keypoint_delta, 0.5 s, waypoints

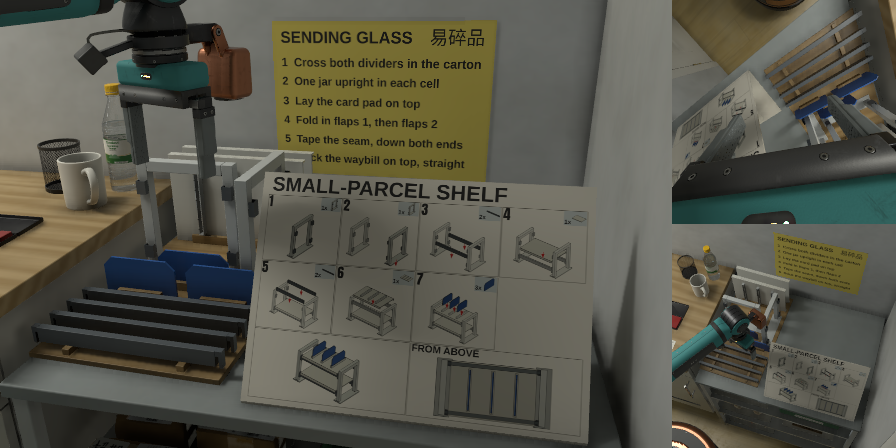R -208 212 766, 0 100 0, -83 0 56, 110. Base. Camera 509, -1 36 93, 100 2 0

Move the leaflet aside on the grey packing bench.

R502502500500500500500500500 B560416470
